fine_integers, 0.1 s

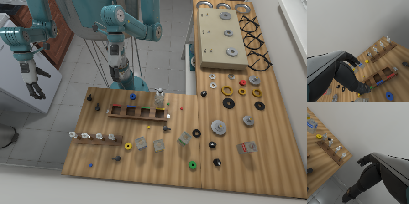R 435 -250 283, 0 0 -100, 100 0 0, 96, tips 15 -12 123, 24 105 124, 6 106 125. L 397 101 335, 0 0 -100, -100 0 0, 74, tips 15 -2 125, 24 -91 126, 6 -91 125. Base. Camera 817 247 893, -43 2 -90, 2 100 1
43503,-24997,28332,22217,22199,8,9600,1507,-1200,12308,2401,10543,12433,621,10629,12534,39711,10109,33494,-22210,22219,-12,7379,1525,-239,12478,2381,-9115,12571,621,-9119,12532,0,0,0

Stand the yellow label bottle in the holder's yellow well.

44221,-25610,27532,22505,21906,8,9600,1507,-1000,12408,2401,9943,12533,621,10329,12534,39714,10124,33408,-22214,22216,1,7430,1538,-231,12486,2377,-9137,12569,692,-9115,12532,-5,-16,2
